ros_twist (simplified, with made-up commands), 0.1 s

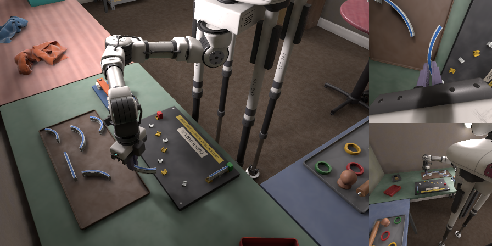R 761 92 91, 1 0 -100, -98 -21 -1, 7. Base. Camera 1085 566 809, -55 -46 -70, -65 76 1

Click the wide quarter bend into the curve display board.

twist: {linear: {x: -0.072, y: 0.252, z: 0.028}, angular: {x: -0.02, y: 0.00, z: 0.63}}
gripper: {position: 0.000}
cmd_vel: {linear: {x: 0.000, y: 0.000}, angular: {z: 0.00}}
